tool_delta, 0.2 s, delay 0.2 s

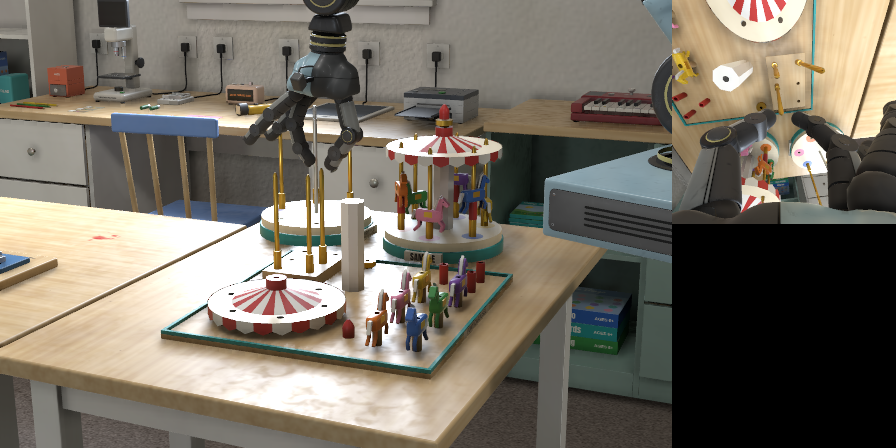R -31 357 1772, -8 100 5, -85 -10 52, 20, tips 0 -23 176, 30 124 157, 0 21 178, -30 122 159. Base. Camera 575, 0 26 97, 100 1 0

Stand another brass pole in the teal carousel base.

R500496537500500500491t500505500i500499501m500496500r500503497 B500500500
